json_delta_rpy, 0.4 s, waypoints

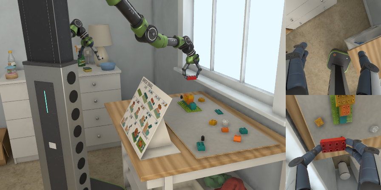R 674 -469 176, -3 5 -100, -58 81 6, 57, tips 0 -37 145, 12 38 146, -12 38 146. L 476 221 306, 19 10 -98, 19 -98 -6, 126, tips 0 75 145, 12 -74 147, -12 -74 147. Base. Camera -1102 -1009 634, 85 44 -30, 45 -89 -4

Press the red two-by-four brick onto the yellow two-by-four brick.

{"right": {"position": {"x": -105.1, "y": -18.8, "z": -34.6}, "rotation": {"roll": 0.0, "pitch": 0.0, "yaw": 1.7}, "grip": 0.34, "thumb": {"thumb_x": 0.0, "thumb_y": 24.1, "thumb_z": -6.0}, "index": {"index_x": 0.0, "index_y": -21.0, "index_z": -4.0}, "middle": {"middle_x": 0.0, "middle_y": -22.1, "middle_z": -4.1}}, "left": {"position": {"x": -0.8, "y": -0.2, "z": 0.6}}}
